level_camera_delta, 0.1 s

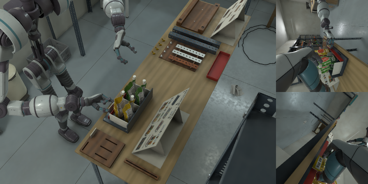R -192 1466 965, 87 -3 -49, 49 10 86, 33, tips 21 22 153, 22 94 154, 9 56 79. L -69 1295 1246, 67 58 -46, 57 0 82, 89, tips 21 -3 153, 30 -113 154, 6 -113 154. Base. Camera 1499, -1 81 59, 100 1 0

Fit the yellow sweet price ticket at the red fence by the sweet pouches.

R502502499505500504485t501516497i502484497m500500500 L500500500500500500499t500500500i500500500m500500500 B500500500
